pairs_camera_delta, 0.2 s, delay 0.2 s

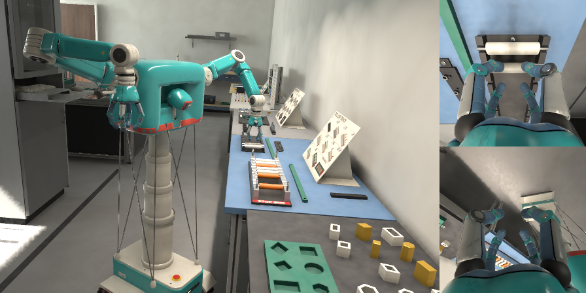R -293 -65 1099, -6 96 26, -2 -27 96, 42, tips 0 -28 123, 28 0 123, 0 27 123, -28 0 123. L 194 -48 2012, -6 96 27, -74 14 -65, 43, tips 0 28 123, 28 0 123, 0 -28 123, -28 0 123. Base. Camera 559, 6 -96 -27

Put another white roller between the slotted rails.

R: position x=+0 y=+0 z=+0 rotation rx=+0.0 ry=+0.0 rz=+0.1 grip=+1 thumb thumb_x=+0 thumb_y=+0 thumb_z=+0 index index_x=+0 index_y=+0 index_z=+0 middle middle_x=+0 middle_y=+0 middle_z=+0 ring ring_x=+0 ring_y=+0 ring_z=+0 | L: position x=-2 y=+28 z=+9 rotation rx=+0.3 ry=-0.4 rz=+0.2 grip=-2 thumb thumb_x=+0 thumb_y=-3 thumb_z=+0 index index_x=-2 index_y=+0 index_z=+0 middle middle_x=+0 middle_y=+2 middle_z=+0 ring ring_x=+3 ring_y=+0 ring_z=+0 | base forward=+0 left=+0 turn_left=+0.0
